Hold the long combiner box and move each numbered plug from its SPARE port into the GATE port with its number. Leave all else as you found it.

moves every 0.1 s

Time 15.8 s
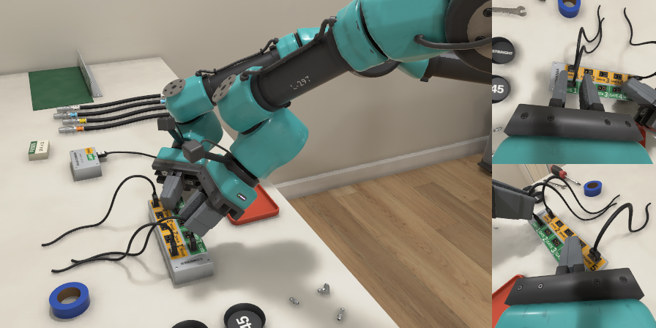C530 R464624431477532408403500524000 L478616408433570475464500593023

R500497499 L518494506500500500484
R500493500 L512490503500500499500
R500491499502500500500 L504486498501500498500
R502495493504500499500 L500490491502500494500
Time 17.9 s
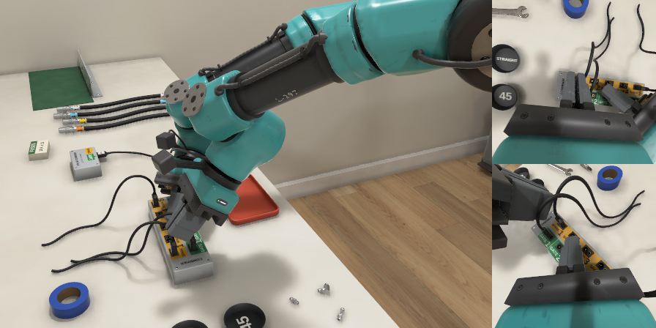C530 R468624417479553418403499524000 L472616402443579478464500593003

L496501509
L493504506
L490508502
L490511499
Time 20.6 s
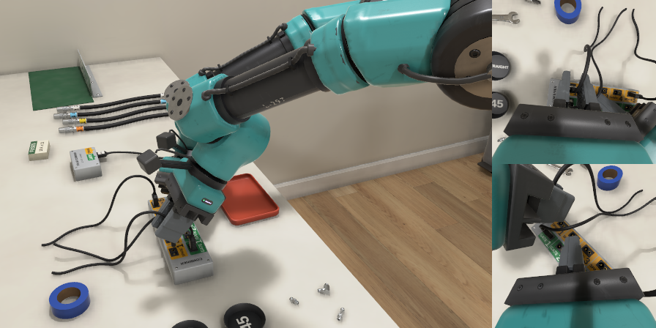C530 R469624417479553418403499524000 L467617403443579479465500594016

R501512498
R500506499 L499500500
R500501499 L499496500
R500496499 L500491500
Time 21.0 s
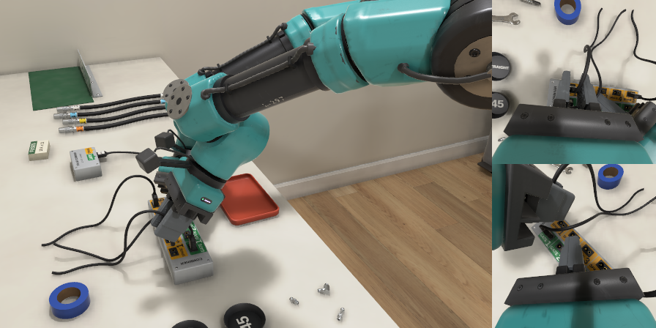C530 R469624417480554418403500524000 L466616403443579478465500594016

R500493500 L501482503
R499492502 L501477508
R497495510 L501482519
R495499519 L502491530
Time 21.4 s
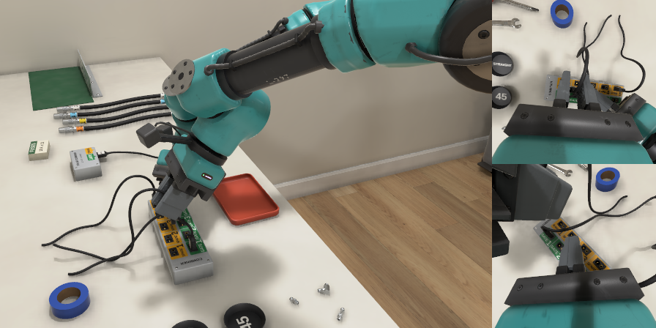C530 R467621420480554418403500524000 L467608409443579479464500593016

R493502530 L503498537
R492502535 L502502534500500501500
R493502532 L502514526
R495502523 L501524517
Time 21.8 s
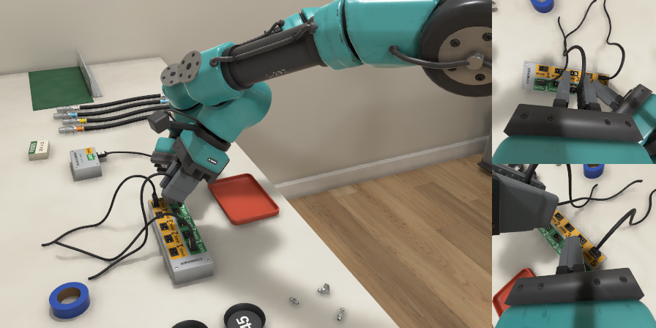C530 R464622433480554418403500524000 L468612422442579478464500593016

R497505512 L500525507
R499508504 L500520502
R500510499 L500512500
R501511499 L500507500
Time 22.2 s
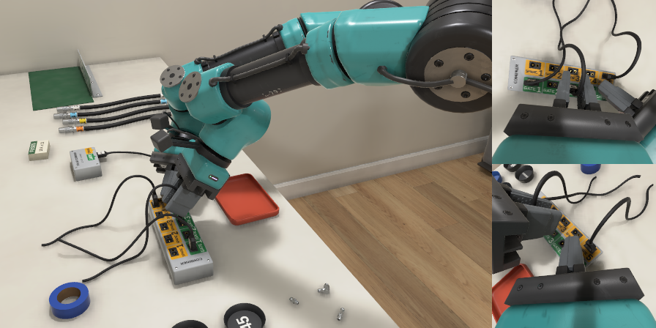C530 R464624435480554418403499524000 L468619423442579479465499593016

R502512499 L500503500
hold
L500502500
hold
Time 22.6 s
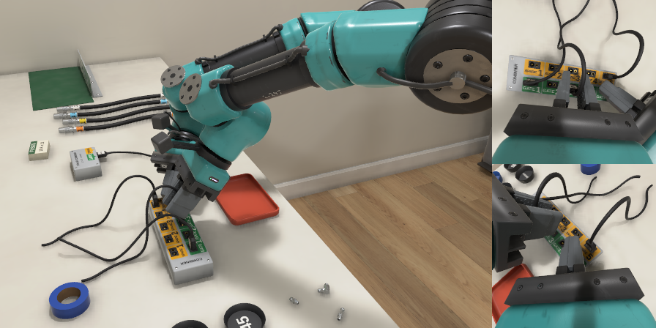C530 R464624435479553418403499524000 L468620423442579479465499593016

hold
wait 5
L500500500500500498500
L499499500501500497500
L499499499502500494500
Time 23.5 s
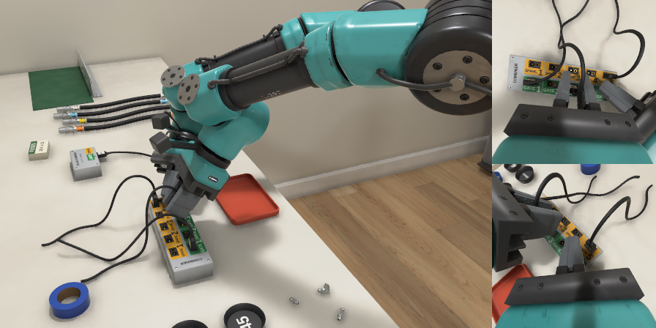C530 R464624435479553418403499524000 L468620423444580479464500593016

L499498499503500491500
L499498500503501491500
L499499501503501493500
L499502500
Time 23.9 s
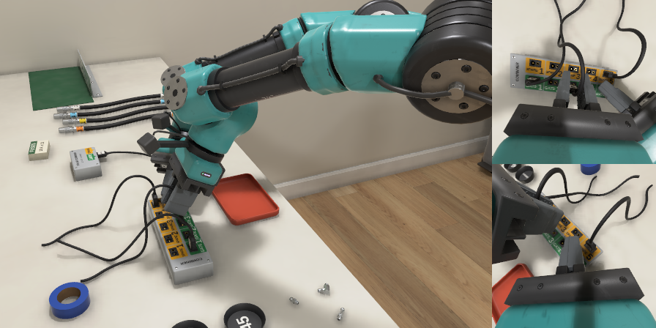C530 R464624435479553418403499524000 L468619423453586482465500594016

L499504499
L500504500
L500503500
L500502500
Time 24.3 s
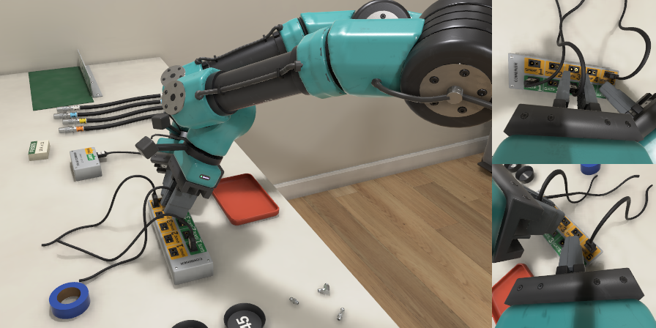C530 R464624435479553418403499524000 L468620423454587483465500594016

L500502500
hold
hold
hold
L500501501
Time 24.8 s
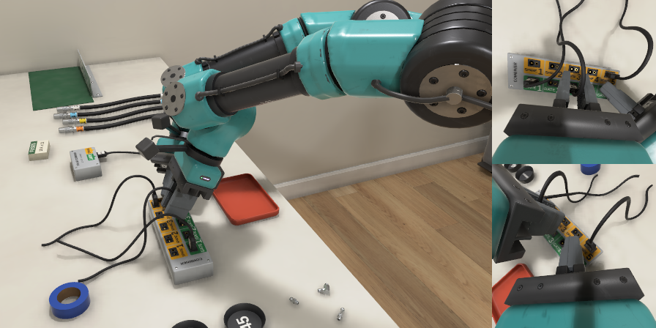C530 R464624435479553418403499524000 L468620423454587483465500594016

L500502501500499499500
L500503500
L499504500500500500500
L499505500
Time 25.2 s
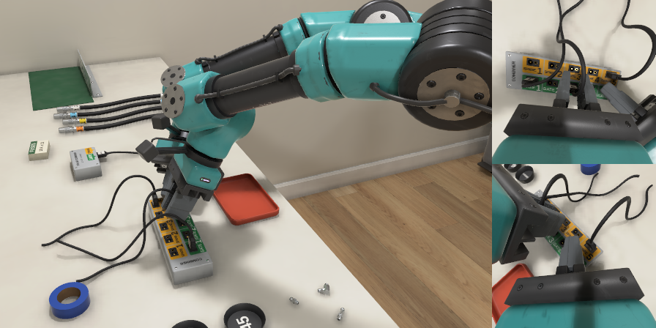C530 R464624435479553418403499524000 L468621423455588483464500593016

L500506500
L500507500
L500507500
L499506500
hold
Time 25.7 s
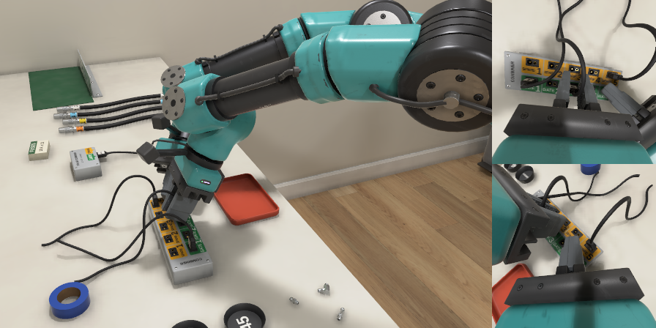C530 R464624435479553418403499524000 L468622423455588483465500594016

hold
L500509500
L500512500
L500514500
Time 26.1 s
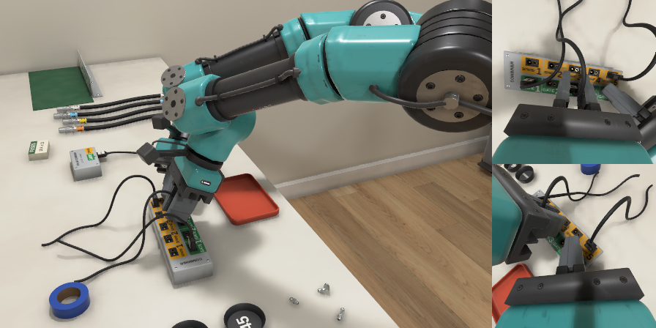C530 R464624435479553418403499524000 L468623423454587483465500594016

L501515500
L501515500
L501514500
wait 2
L500507500
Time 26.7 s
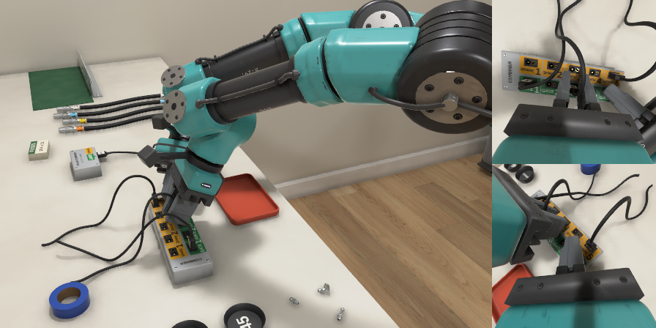C530 R464624435479553418403499524000 L468624423454587483465500594016

L500502500500500499510
L500501500500500499507
hold
hold
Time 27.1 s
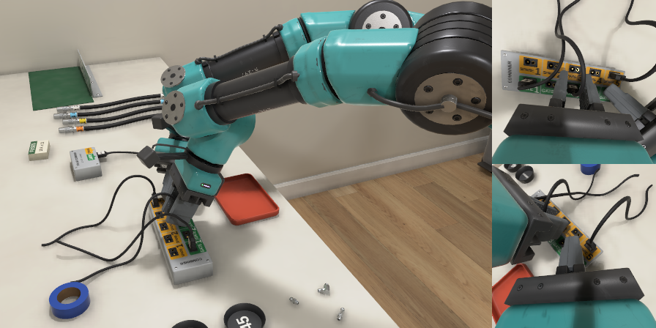C530 R464624435479553418403499524000 L468624423455588483465500594023

L499499500
L499494500
L499489500
L499486500
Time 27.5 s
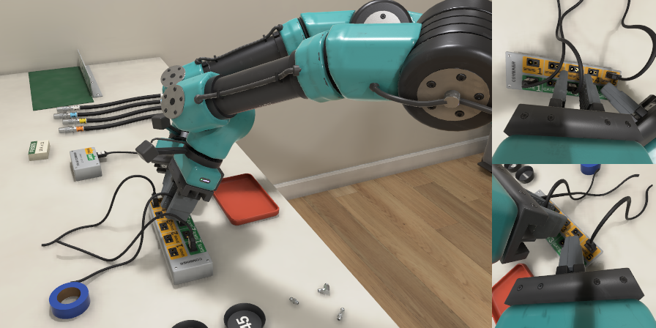C530 R464624435479553418403499524000 L468621423455588483465500594023

L501487500
R501508499 L506490502
R500504500 L512493505
R500500500 L516494506
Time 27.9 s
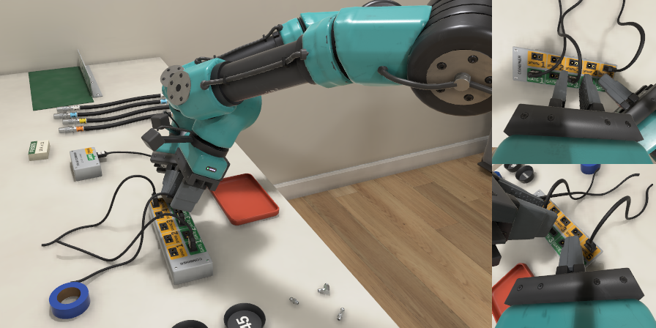C530 R464624435480554418403500524000 L471617424455588483465500594023

R500496500 L519495506499500500540
R500492499 L519494504499501501540
R500491500501500500523 L518492500499502503540
R500494500500503500500 L512496492497505505540
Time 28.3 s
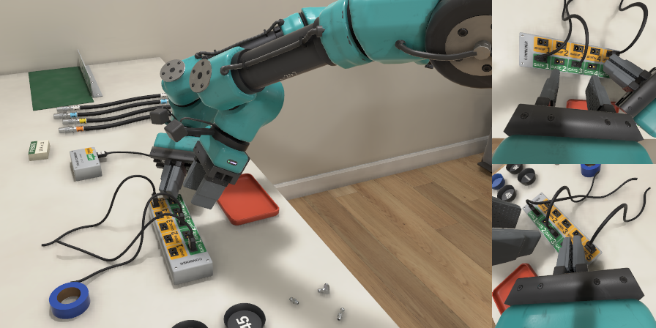C530 R464621435480554419403500524003 L478614425453586483466500594046

R500496501499506501500 L506499487494509508540
R501495501498510502500 L502504479493511510535
R502494502497513502500 L500506475493511511500
R501494503497516502500 L497507474493510511500
